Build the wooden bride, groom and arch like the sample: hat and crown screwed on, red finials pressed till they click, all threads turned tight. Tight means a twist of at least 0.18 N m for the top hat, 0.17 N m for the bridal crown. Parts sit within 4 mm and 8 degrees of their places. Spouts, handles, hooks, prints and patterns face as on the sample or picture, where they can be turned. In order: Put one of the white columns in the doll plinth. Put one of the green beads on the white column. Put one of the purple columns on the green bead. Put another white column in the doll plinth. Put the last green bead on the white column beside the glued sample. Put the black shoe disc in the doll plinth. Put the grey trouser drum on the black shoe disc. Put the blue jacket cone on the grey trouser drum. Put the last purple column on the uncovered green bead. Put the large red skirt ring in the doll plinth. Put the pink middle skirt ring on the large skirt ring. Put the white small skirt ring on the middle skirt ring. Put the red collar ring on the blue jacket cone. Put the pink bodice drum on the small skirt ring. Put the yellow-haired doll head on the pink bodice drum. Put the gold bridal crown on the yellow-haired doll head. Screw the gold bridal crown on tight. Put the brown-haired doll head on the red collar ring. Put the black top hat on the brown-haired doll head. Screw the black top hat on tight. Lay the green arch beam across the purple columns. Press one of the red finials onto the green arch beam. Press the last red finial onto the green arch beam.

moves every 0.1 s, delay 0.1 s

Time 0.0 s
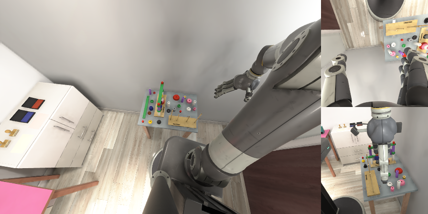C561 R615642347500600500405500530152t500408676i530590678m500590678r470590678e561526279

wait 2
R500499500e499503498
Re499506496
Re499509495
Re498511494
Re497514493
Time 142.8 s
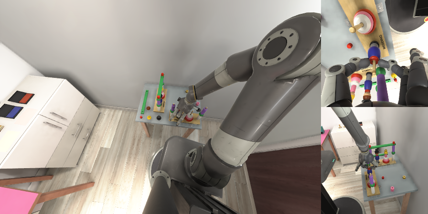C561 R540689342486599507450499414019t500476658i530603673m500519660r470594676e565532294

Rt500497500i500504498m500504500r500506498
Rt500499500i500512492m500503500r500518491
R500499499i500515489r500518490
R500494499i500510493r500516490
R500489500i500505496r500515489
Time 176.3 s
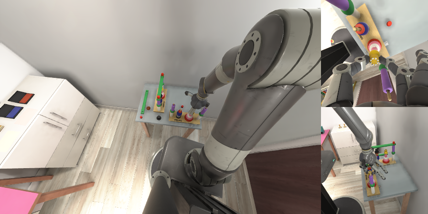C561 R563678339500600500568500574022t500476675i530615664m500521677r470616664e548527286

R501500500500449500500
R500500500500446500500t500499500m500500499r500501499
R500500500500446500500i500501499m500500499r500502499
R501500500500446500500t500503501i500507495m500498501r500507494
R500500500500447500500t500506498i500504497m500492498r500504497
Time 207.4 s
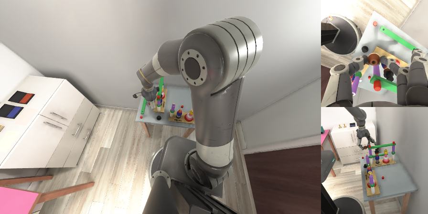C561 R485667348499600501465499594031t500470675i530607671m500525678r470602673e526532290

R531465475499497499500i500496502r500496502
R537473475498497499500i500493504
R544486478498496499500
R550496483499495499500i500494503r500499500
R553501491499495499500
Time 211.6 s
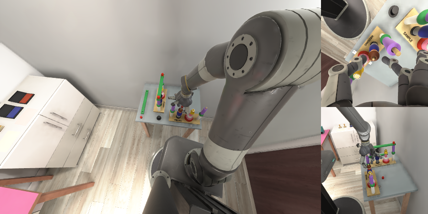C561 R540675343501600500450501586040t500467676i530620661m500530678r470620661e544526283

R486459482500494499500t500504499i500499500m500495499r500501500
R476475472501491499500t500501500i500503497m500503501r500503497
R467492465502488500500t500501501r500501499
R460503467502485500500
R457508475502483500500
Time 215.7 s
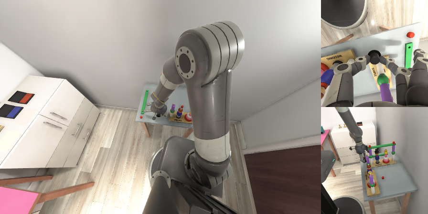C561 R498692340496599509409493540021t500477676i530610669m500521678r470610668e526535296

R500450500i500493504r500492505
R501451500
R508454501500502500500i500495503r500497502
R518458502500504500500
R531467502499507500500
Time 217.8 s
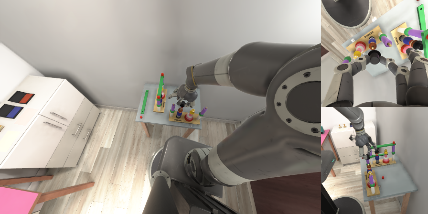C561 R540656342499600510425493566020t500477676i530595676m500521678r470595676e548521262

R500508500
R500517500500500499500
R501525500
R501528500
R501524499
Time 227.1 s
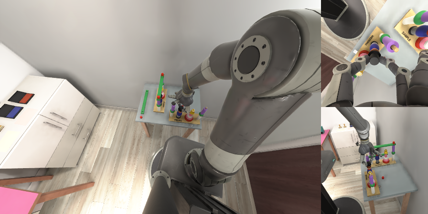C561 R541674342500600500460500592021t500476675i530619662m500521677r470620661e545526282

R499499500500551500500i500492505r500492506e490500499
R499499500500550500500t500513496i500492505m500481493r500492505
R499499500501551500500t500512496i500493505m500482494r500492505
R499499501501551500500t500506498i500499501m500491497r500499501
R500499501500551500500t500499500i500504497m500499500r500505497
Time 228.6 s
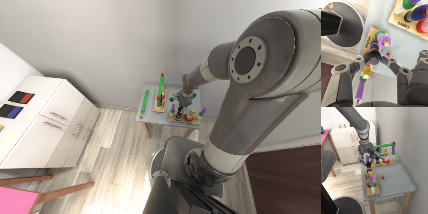C561 R540673342500600501472499596031t500472676i530622660m500526678r470620661e544526282

R500500500500457500500t500503500i500502498m500498500
R500500500500494500500t500507498i500503498m500490497r500501499
R500500500500532500500t500514495i500499501m500480492r500498501
R500500500500549500500t500518493i500494505m500473488r500495504e490500499
R500499500500552500500t500515494i500492506m500478491r500492506
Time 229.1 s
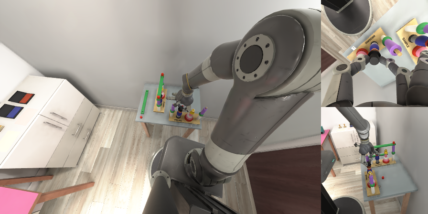C561 R540674342500600500443500582021t500476675i530622659m500521677r470620661e546526282

R500499500500551500500t500515495i500491507r500494504
R500499500500551500500t500514495i500492506m500480492r500496503
R499499500500551500500i500492505m500481493
R499499500501551500500t500513496i500494504m500482494
R499499500501551500500t500506498i500499500m500491497r500501500
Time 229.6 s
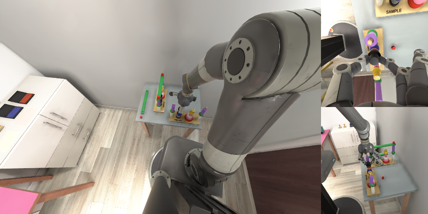C561 R540674342500600500538500593020t500476675i530610669m500520677r470607671e541526282

R499499500500551500500t500499500i500506496m500499500r500499501
R500499501500527500500t500498500m500501500
R500499501500485500500t500497500m500502500r500498501
R500500500500457500500r500499501
R500500500500449500500t500498500m500501499
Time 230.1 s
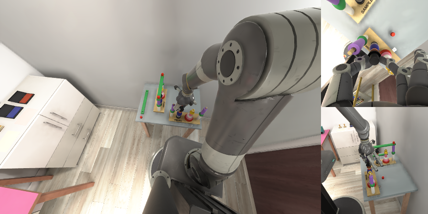C561 R540673343500600500579500562025t500474675i530613667m500523678r470607671e539526282

R500500499500448500500r500499501
R500500500500449500500i500503498m500502500r500505496
R501500500500449500500i500506495m500501501r500510493
R501500500500449500500i500507495m500501501r500512491
R500500500500449500500t500504500i500508493m500497501r500517487
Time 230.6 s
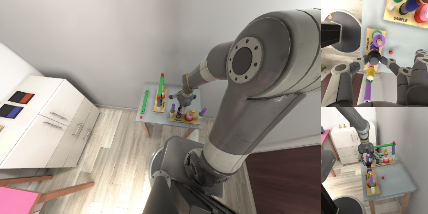C561 R540673342500600500491500600028t500472675i530616664m500524677r470608670e544526282

R500500500500450500500t500504499m500494498r500511490
R500500500500457500500t500502500i500506495m500498500r500509492
R500500500500493500500t500506498i500501499m500490496r500504496
R500499500499532500500t500514495i500495504m500479492r500500499e491500500
R500499500499549500500t500520492i500491507m500470486r500495504
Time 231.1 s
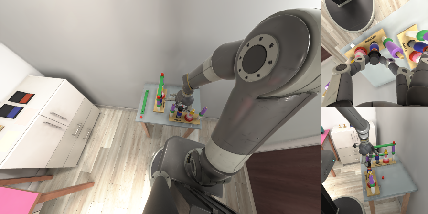C561 R540673342500600501429499571024t500475675i530624657m500522677r470620661e547526282

R500500500500551500500t500518493i500491507m500473488r500494505
R500499499500551500500i500494504m500474489r500495504
R500499500500551500500t500516494i500497502m500477490r500496503
R500499500500551500500t500515495m500477491r500496502
R499499500500551500500t500514495i500503498m500479492r500497502
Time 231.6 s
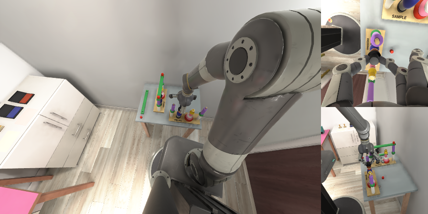C561 R541674342500600500518500598020t500476675i530607671m500520677r470612668e542526282

R499499500500551500500t500507498i500502499m500490497r500501500
R499499500500551500500t500499500i500501499m500499500
R499499500500539500500t500498500m500501500r500502499
R499499500500518500500t500497500m500502500
R500500500m500501499
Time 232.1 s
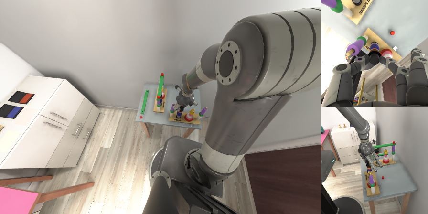C561 R540673342500600500589500545024t500475675i530606671m500522678r470610669e538526282

hold
Rt500500499
R500500500500488500500t500501500
R500500500500467500500
R500500500500453500500
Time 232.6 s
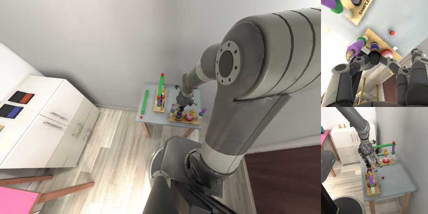C561 R540673342500600500584500555026t500473675i530606671m500523677r470611668e538526282

R500500500500449500500
R500500500500449500500
R501499500500449500500t500499500i500504498m500501500r500503498
R501499500500450500500t500501500m500500501
R500500500500450500500
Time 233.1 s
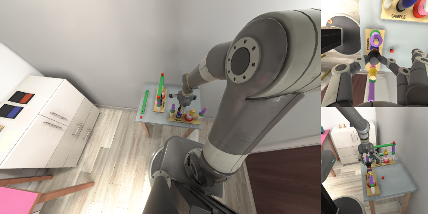C561 R540673342500600500501500600027t500473675i530609670m500524677r470612667e543526282

R500500500500449500500t500503501i500515488m500498501r500512490
R500500500500449500500t500503500i500513489m500495499r500510491
R501500500500457500500t500512496i500509493m500482493r500506495
R500500500500493500500t500515494i500497502m500478491r500496503
R500500500500532500500t500512495i500492506m500483493r500492506
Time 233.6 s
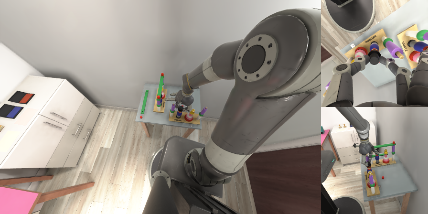C561 R540673342500600500426500567022t500476675i530622659m500521677r470622659e547526282

R500500500500549500500t500513496m500481493r500492506
R500499500500551500500t500514495i500492506m500480492r500492506e489500499
R500499500500551500500i500492505m500479492r500492505
R500499500500551500500i500492505m500480493r500492505
R500499500500551500500t500513496i500492505r500492505
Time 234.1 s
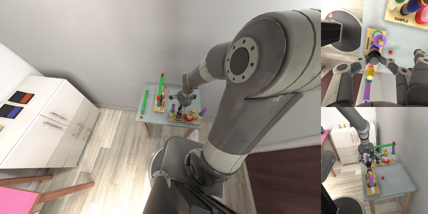C561 R541674342500600500509500600021t500476675i530609669m500521677r470610669e543526282

R500499500500551500500i500492504m500482493r500492504
R500499500500551500500t500506498i500498501m500491497r500498501
R500499500500551500500t500500499i500504498m500500499r500504498
R499499500500527500500t500498500m500502500
R499500500500485500500t500497500m500503500
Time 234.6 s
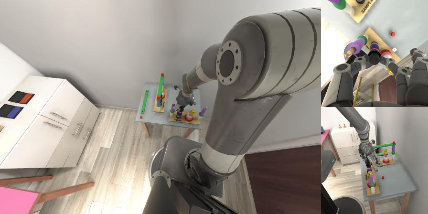C561 R540673342500600500586500552023t500475675i530606671m500522677r470606671e538526282

R500500500500457500500i500501499r500501499
R501500500500449500500t500498500
R501500500500449500500i500502498m500501500r500502498
R500500500500449500500t500499500i500509493m500502500r500509493
R500500500500449500500i500512491m500501500r500512491
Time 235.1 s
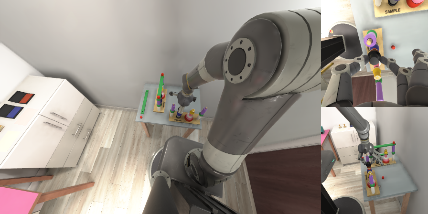C561 R540674342500600500521500598028t500473675i530609669m500524677r470609669e542526282

R500500500500449500500i500511492r500511492
R500500500500449500500t500504501i500510492m500496501r500510492
R500500500500449500500t500504499i500505496m500494499r500505496
R501500500500457500500t500502500i500504497m500498500r500504497
R501499500500494500500t500507498i500501500m500490497r500500501
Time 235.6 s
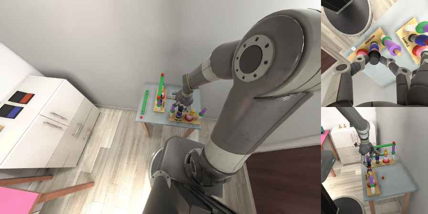C561 R540674342500600500431500572025t500474676i530623658m500522678r470623658e546526282

R500499500500532500500t500513496i500494505m500481493r500494505
R499500500500548500500t500517494m500474489
R500500500500551500500t500514495i500493506m500479491r500490508
R500500500500552500500i500492506m500481492r500493505e489500499
R499499500500551500500t500512496i500492506m500484494r500496503
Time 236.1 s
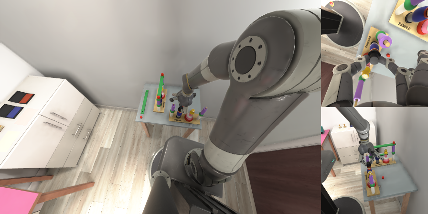C561 R541674342500600500489500599021t500476675i530618663m500520677r470612668e544526282

R499499500500551500500t500511497i500492506m500485495r500498501
R499499500500551500500t500510497i500493505m500486495r500502499
R499499500500551500500t500505499i500498501m500493498r500501499
R499500500500551500500t500499500i500504497m500499500r500502499
R499500500501527500500t500498500m500501500
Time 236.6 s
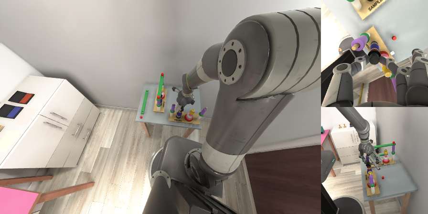C561 R541674342500600500577500564022t500476676i530608670m500521678r470606672e539526282

R499500501501485500500t500497500m500502500
R500500500500457500500t500497499m500502499
R500500500500449500500
R500499500500449500500t500499500
R501499500500449500500t500499500i500504497m500502500r500508495
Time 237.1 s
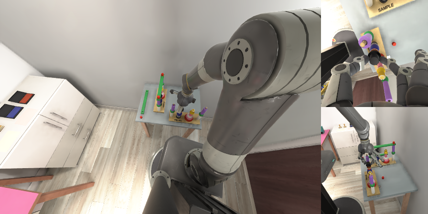C561 R540674342500600501540499592028t500472675i530613666m500524677r470606671e541526282

R501500500500449500500t500500501i500511491m500502501r500514489
R500500500499449500500i500511491r500513490
R500500500499449500500t500504501m500497501r500513489
R500500500500449500500t500501500i500503497m500499500
R500500500500457500500t500510497i500498502m500485495r500501499
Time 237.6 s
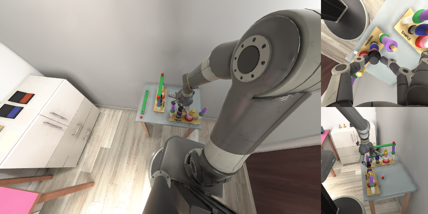C561 R540673342500600500445500583028t500473676i530624657m500525678r470621660e545526282

R500500500500494500500t500504499i500500499m500495499r500502499
R500500500500532500500t500513496i500495504m500482494r500496503
R500500500500548500500t500518493i500493506m500475489r500492506
R500500500500551500500t500517494i500492506m500477491r500492506
R500500500500552500500t500515495i500494504m500480492r500492506e489500498
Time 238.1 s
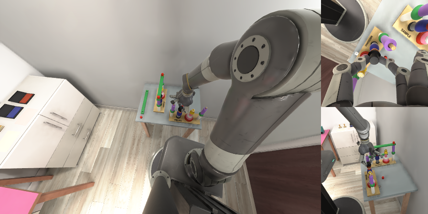C561 R540674342500600500469500595020t500476675i530616665m500520677r470618662e545526282

R500500500500552500500t500513496i500495503m500482494r500492505
R500499500500551500500t500512496i500499501m500483494r500492505
R500499500500551500500t500511497i500504498m500484495r500493505
R499500500500550500500t500505498i500503498m500492497r500499501
R499500500500550500500t500500499i500500499m500500499r500504497
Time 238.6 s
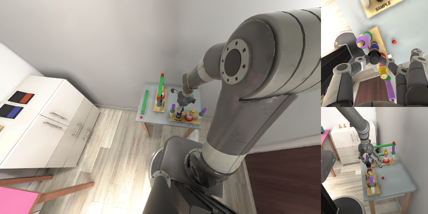C561 R541673342500600500563500578021t500476676i530608670m500520677r470608669e540526282

R499500500500539500500t500498500i500497502m500501500
R500500500500518500500t500497500i500499501m500502500r500504497
Rt500497500m500502500
R500500500500500500500
Ri500501499r500501499
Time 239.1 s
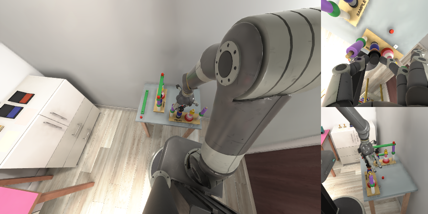C561 R540673342500600500591500542027t500473675i530607671m500524677r470612666e538526281

Rt500499500i500509494m500502500r500506496
R500500499500488500500t500499500i500512491r500509494
R500500499500467500500i500510492r500509493
R501500500500453500500i500513490m500501500r500506495
R501499500500449500500m500501501r500504497
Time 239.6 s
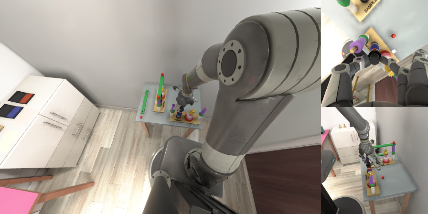C561 R540673342500600500572500569030t500472675i530614666m500526677r470621660e539526282

R500499500500449500500i500510491
R500500500500449500500i500505496r500501499
R500500500500449500500i500505496m500499500
R500500500500450500500
R501500500500450500500t500504501m500495500
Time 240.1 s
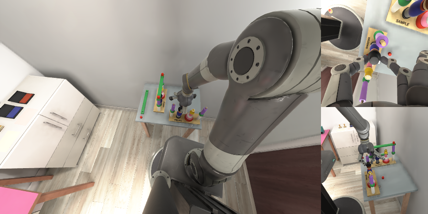C561 R540673342500600500481500598031t500472675i530622659m500526678r470621660e544526282

R500500500500449500500
R500500500500456500500t500504500
R500500500500493500500t500506498i500498501m500490497r500504497
R500500501500532500500t500510496i500493506m500485494r500499501
R500500501500549500500t500508497i500493506m500487495r500495504
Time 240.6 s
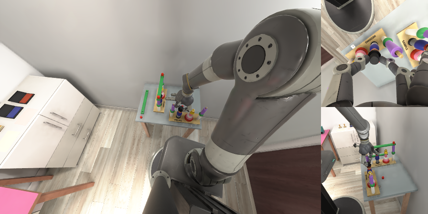C561 R540673342500600500435500576023t500475676i530623658m500522678r470621661e546526282

R500499500500552500500i500492506m500489497r500491507
R500499500500552500500i500492506m500488496r500491507
R500499500500551500500t500508498i500492506r500493505e489500499
R500499500500551500500i500492505m500489496r500494504
R500499500500551500500t500507498i500492505r500497502
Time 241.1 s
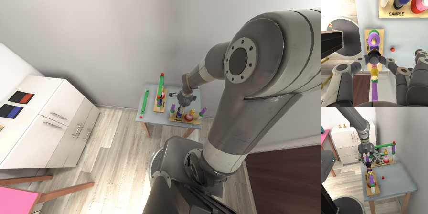C561 R540674342500600500528500596022t500475676i530612667m500521678r470610669e542526282

R500499500500551500500t500503499i500499501m500495499r500501500
R500499500500550500500t500499500i500505497m500500501r500503498
Rt500498500i500506496m500502500
R500500500500486500500t500497500m500503500
R500500500500457500500t500497500m500503499
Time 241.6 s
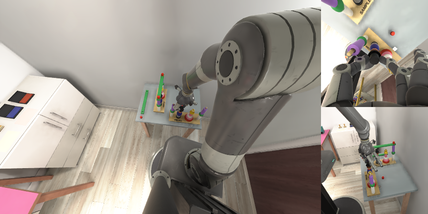C561 R540673342500600500583500555026t500474676i530612667m500523679r470609670e538526282

R500500499500449500500
R500500499500449500500i500506496m500502500r500509493
R500500500500449500500i500509493m500502500
R500500500500449500500t500501500i500509493m500501500r500508494
R500500500500449500500i500505495r500513489
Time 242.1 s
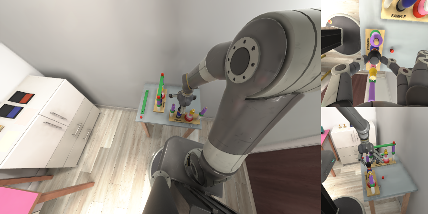C561 R540673342500600500501500600031t500471676i530619662m500526678r470612667e543526282

R501500500500449500500t500505500i500505495m500495500
R501500500500449500500t500505499i500503497m500493498r500509492
R500500500500456500500t500503500i500505496m500497500r500507494
R500500500500493500500t500508498i500504496m500489497r500504496
R500500500500533500500t500513495i500499500m500481493r500499500
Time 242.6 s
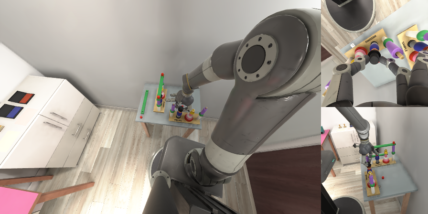C561 R540673342500600500425500567024t500475676i530620661m500522678r470621660e547526282

R500500500500549500500t500515494i500494505m500479491r500493506
R500499500500551500500t500513496i500493506m500483494r500492506
R500499500500551500500t500510497i500494504m500486495r500492506
R500499500500551500500t500509497i500495503m500487496r500491506e490500499
R500499500500551500500i500496503m500488496r500496503
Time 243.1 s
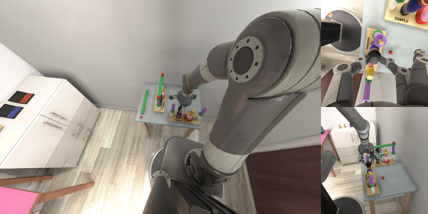C561 R540674342500600500509500600021t500476676i530611668m500521677r470610669e543526282

R499499500500551500500t500508498i500494504m500489497r500502498
R500499500500551500500t500504499i500498501m500495498r500503498
R500499500500551500500t500499500i500501499m500499500
R499499500500527500500t500498500m500501500
R500500500500485500500t500497500m500502500
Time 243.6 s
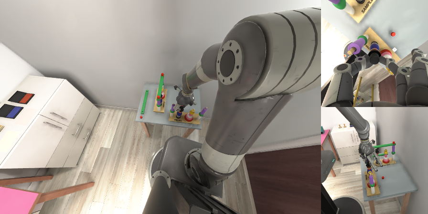C561 R541673342500600500586500552023t500475676i530608670m500522678r470605672e539526282

R500500500500457500500t500497499m500503499
R500500500500449500500
R500500500500449500500t500498500
R501500500500449500500i500508494m500501500r500508494
R501500500500449500500t500501500i500515488m500499500r500519485
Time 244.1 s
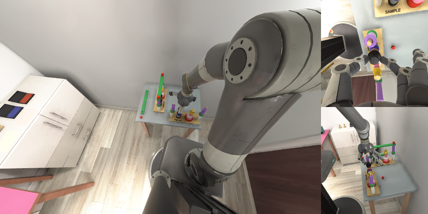C561 R540673342500600500521500598030t500472675i530609669m500525677r470605672e542526282

R500500500500449500500t500504499i500511492m500495499r500517487
R500500500500449500500t500505500i500509492m500497501r500516487
R500500500500449500500m500497501
R500500500500453500500t500498501m500498501
R500500500500472500500m500496500
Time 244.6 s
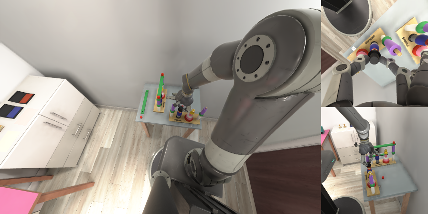C561 R540674342500600500430500571025t500475676i530623658m500523678r470620661e546526282

R500500500500491500500t500511496i500498502m500484494r500502498
Rt500523491i500496504m500468485r500499501
Rt500532486i500493506m500457475r500495504
Rt500525489i500492506m500464481r500492506
R500499500t500519493i500492506m500471487r500490507
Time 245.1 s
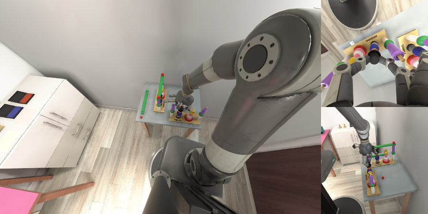C561 R540674342500600501419500559020t500477675i530619661m500520677r470617663e547526282

R500498500t500513495i500492506m500479491r500492506
Rt500512496i500492505m500480492r500492505
Ri500492505r500493504
Ri500492505r500497502
Ri500492505r500496502
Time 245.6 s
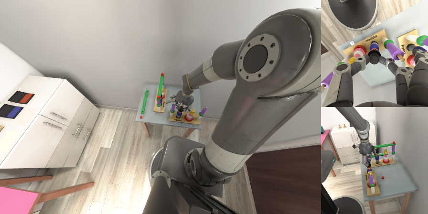C561 R540674342500600500419500559021t500476676i530608669m500521678r470604672e547526282

Ri500492505r500496502
R500498500500504500500i500491504r500498501
R500498500500510500500r500498501
R500499500500517500500i500495502r500497501
R500499500500524500500
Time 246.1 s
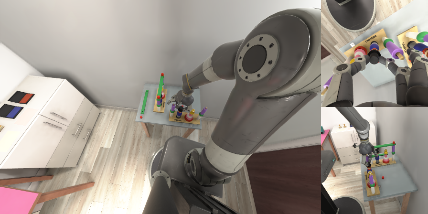C561 R540674342500600500426500567021t500476676i530596676m500520678r470602674e547526282

R500498500500527500500t500516494m500475489
R500498500500528500500t500519492m500471486r500497501
R500498500500528500500t500522491m500467484r500496501e493500498
R500498500500528500500t500525489m500463480r500497501
R500498500500528500500t500528487m500459477
